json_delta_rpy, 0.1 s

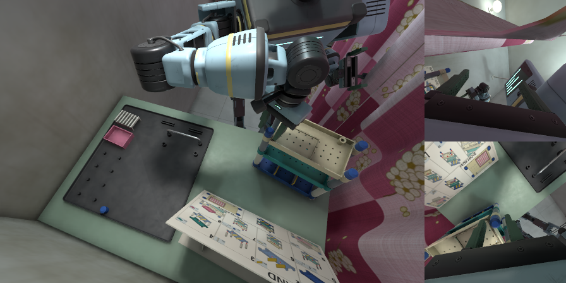R 439 -188 267, 7 -13 -99, -87 -50 0, 42. L 252 223 224, 55 -24 80, -81 9 58, 110. Base. Camera 682 -383 741, -45 6 -89, 20 98 -3

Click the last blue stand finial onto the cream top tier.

{"right": {"position": {"x": 0.8, "y": -13.0, "z": 5.1}, "rotation": {"roll": -0.3, "pitch": -0.1, "yaw": 0.3}}}
